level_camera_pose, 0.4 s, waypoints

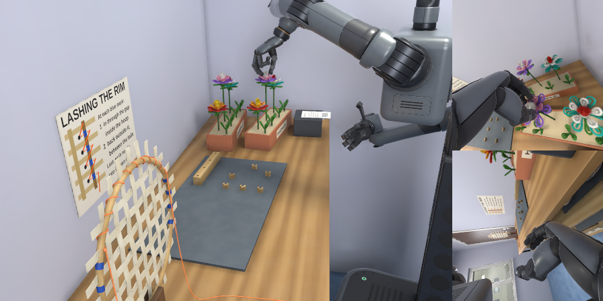R 440 550 1335, -9 -44 -89, -83 53 -18, 50, tips 17 13 124, 27 79 125, 6 80 125, -16 80 121. L 134 367 1547, 3 100 2, 99 -3 11, 21, tips 17 -27 124, 25 -65 125, 6 -64 124, -13 -41 62. Base. Camera 1491, -2 41 91, 100 5 0
R610637584491456411417553482050t500500500i500500500m500500500r500500500 L533592637503600502599497511021t500500500i500500500m500500500r500500500 B500500500

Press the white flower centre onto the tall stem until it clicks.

R610638584491456411417553482050t500499500 L533590637503600502599497511020t500498500i500499500m500499500r500501504
